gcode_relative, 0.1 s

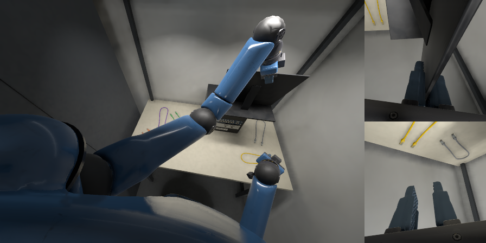R 451 -327 235, 63 -44 -63, 58 82 0, 26. L 653 -177 531, 35 -45 -82, 94 12 33, 8. Base. Camera 101 23 862, 56 19 -81, 32 -95 0

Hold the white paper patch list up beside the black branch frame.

T1 G91 G1 X0.0 Y0.5 Z0.3 A-0.3 B-0.6 C0.0 S25.6
T2 G91 G1 X17.3 Y13.4 Z1.9 A0.0 B0.1 C-1.8 S0.1
